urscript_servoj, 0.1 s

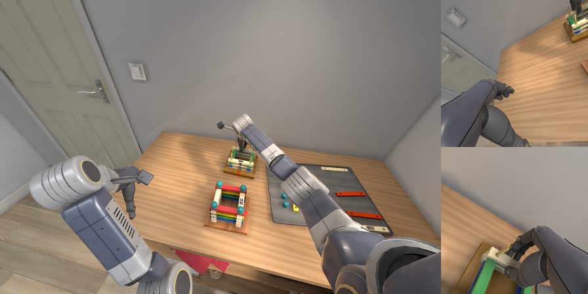R joints 18 67 -51 39 18 -69 50, 728 -290 75, 0 0 -100, 82 -57 0, 14, tips 15 31 125, 24 60 126, 6 61 125, -10 43 56, -22 42 51. L joints -39 45 36 120 -25 -116 -23, 456 143 203, 0 0 -100, -99 12 0, 96, tips 15 12 123, 21 -106 124, 4 -106 125, -13 -107 122, -28 -104 102. Torso joints 535. Base. Camera 117 -22 626, 75 -19 -64, -24 -97 0
servoj([0.3186, 1.1764, -0.8917, 0.6891, 0.3179, -1.2010, 0.8786]) # right
rq_move(217) # right
set_thumb([0.015, 0.031, 0.125]) # right
set_index([0.024, 0.060, 0.126]) # right
set_middle([0.006, 0.061, 0.125]) # right
set_ring([-0.010, 0.043, 0.056]) # right
set_little([-0.022, 0.042, 0.051]) # right
servoj([-0.6876, 0.7833, 0.6321, 2.0899, -0.4396, -2.0175, -0.4053]) # left
rq_move(0) # left
set_thumb([0.015, 0.012, 0.123]) # left
set_index([0.021, -0.106, 0.124]) # left
set_middle([0.004, -0.106, 0.125]) # left
set_ring([-0.013, -0.107, 0.122]) # left
set_little([-0.028, -0.104, 0.102]) # left
set_torso([0.535])
set_base([0.000, 0.000, 0.0000])

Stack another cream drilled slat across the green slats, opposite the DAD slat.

servoj([0.3187, 1.1759, -0.8917, 0.6882, 0.3183, -1.2009, 0.8785]) # right
rq_move(207) # right
set_thumb([0.015, 0.029, 0.125]) # right
set_index([0.025, 0.062, 0.126]) # right
set_middle([0.006, 0.064, 0.125]) # right
set_ring([-0.010, 0.043, 0.055]) # right
set_little([-0.021, 0.042, 0.051]) # right
set_base([0.000, 0.000, 0.0002])
